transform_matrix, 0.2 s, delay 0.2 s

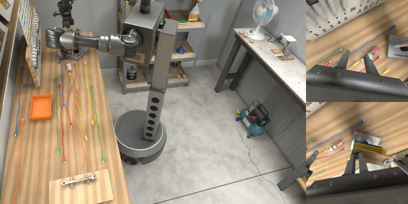R 634 -97 1067, 1 0 -100, 29 -96 0, 12. L 600 118 973, 45 -12 -88, -26 -97 0, 43. Base. Camera -222 1304 2050, 7 -68 -73, -97 -22 12
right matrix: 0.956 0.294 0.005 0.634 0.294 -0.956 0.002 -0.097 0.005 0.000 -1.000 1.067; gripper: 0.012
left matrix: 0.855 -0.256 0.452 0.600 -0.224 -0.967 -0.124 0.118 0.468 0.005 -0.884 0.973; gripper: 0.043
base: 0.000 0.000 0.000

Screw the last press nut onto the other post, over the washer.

right matrix: 0.996 -0.090 0.006 0.634 -0.090 -0.996 -0.001 -0.098 0.006 0.000 -1.000 1.066; gripper: 0.027
left matrix: 0.855 -0.256 0.452 0.600 -0.224 -0.967 -0.123 0.118 0.469 0.004 -0.883 0.973
